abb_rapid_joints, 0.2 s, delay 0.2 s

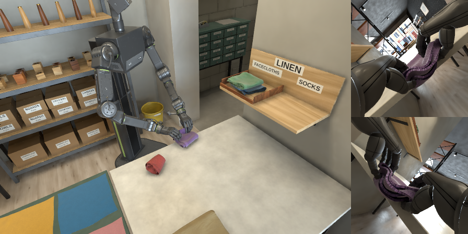R joints 14 36 -67 78 -75 -50 130, 492 -191 21, 67 4 -74, 74 -1 67, 25, tips 13 21 104, 17 58 105, 3 59 105, -10 58 103, -23 59 92. L joints 23 3 -56 57 -2 -5 27, 513 -110 19, 33 -35 -88, -65 59 -48, 8, tips 14 -32 103, 17 -52 105, 3 -52 104, -11 -48 102, -23 -50 92. Torso joints 830. Base. Camera 965 -1079 907, -38 72 -58, 90 42 -8
T_ROB_R: MoveAbsJ [13.7,35.7,-67.3,78.5,-75.2,-50.1,130.0], vmax, fine, tool0;
T_ROB_R: g_MoveTo 24.7;
T_ROB_R: Set_thumb [12.8,21.4,103.9];
T_ROB_R: Set_index [17.4,58.3,104.7];
T_ROB_R: Set_middle [3.0,58.9,105.0];
T_ROB_R: Set_ring [-10.4,57.8,102.6];
T_ROB_R: Set_little [-23.4,59.2,91.6];
T_ROB_L: MoveAbsJ [23.3,2.6,-56.4,57.1,-2.5,-4.6,27.3], vmax, fine, tool0;
T_ROB_L: g_MoveTo 7.8;
T_ROB_L: Set_thumb [14.0,-31.5,102.6];
T_ROB_L: Set_index [17.5,-52.2,105.0];
T_ROB_L: Set_middle [3.0,-51.6,104.4];
T_ROB_L: Set_ring [-10.9,-48.1,102.4];
T_ROB_L: Set_little [-23.4,-49.7,91.7];
Set_torso [829.8];
Set_base [0.0,0.0,0.0];

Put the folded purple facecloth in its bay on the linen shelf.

T_ROB_R: MoveAbsJ [13.7,36.1,-67.0,79.2,-73.5,-49.1,128.8], vmax, fine, tool0;
T_ROB_R: g_MoveTo 0.3;
T_ROB_R: Set_thumb [13.8,32.4,100.9];
T_ROB_R: Set_index [17.4,53.3,103.7];
T_ROB_R: Set_middle [3.0,55.1,103.9];
T_ROB_R: Set_ring [-10.4,54.2,102.5];
T_ROB_R: Set_little [-23.4,55.3,91.7];
T_ROB_L: g_MoveTo 0.0;
T_ROB_L: Set_thumb [13.9,-37.6,100.6];
T_ROB_L: Set_index [17.1,-47.4,103.8];
T_ROB_L: Set_middle [3.1,-49.9,103.7];
T_ROB_L: Set_ring [-10.8,-48.3,102.1];
Set_base [0.1,-0.1,0.0];
